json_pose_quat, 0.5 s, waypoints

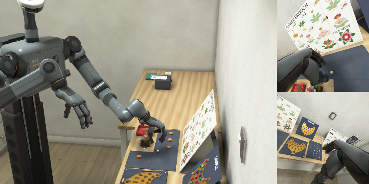R 540 -239 356, 0 0 -100, 100 0 0, 96, tips 17 -13 122, 29 106 123, 6 107 125, -18 107 121. L 643 203 71, -1 1 -100, -64 -77 0, 32, tips 17 -23 124, 26 -71 125, 6 -71 125, -13 -40 67. Base. Camera 1413 -1120 967, -51 77 -38, 84 55 -2
{"right": {"position": [0.540, -0.239, 0.356], "rotation": [0.000, 0.707, 0.707, 0.000], "gripper": 0.096, "thumb": [0.017, -0.013, 0.122], "index": [0.029, 0.106, 0.123], "middle": [0.006, 0.107, 0.125], "ring": [-0.018, 0.107, 0.121]}, "left": {"position": [0.643, 0.203, 0.071], "rotation": [0.001, -0.941, 0.338, 0.007], "gripper": 0.032, "thumb": [0.017, -0.023, 0.124], "index": [0.026, -0.071, 0.125], "middle": [0.006, -0.071, 0.125], "ring": [-0.013, -0.040, 0.067]}, "base": [0.000, 0.000, 0.000]}

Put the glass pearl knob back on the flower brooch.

{"left": {"position": [0.650, 0.199, 0.038], "rotation": [0.001, -0.951, 0.308, 0.007], "thumb": [0.017, -0.023, 0.123], "middle": [0.006, -0.071, 0.124]}}
